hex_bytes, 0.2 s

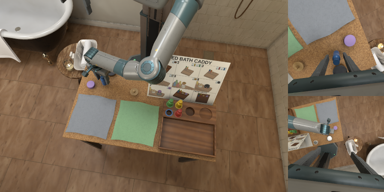R -285 557 655, 0 100 0, -87 0 49, 128. L -244 1006 526, 0 100 0, -88 0 48, 60. Base. Camera 1858, 1 92 38, 100 -2 0

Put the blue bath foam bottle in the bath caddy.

8008008008008008000007FC80380380080080088D800800800
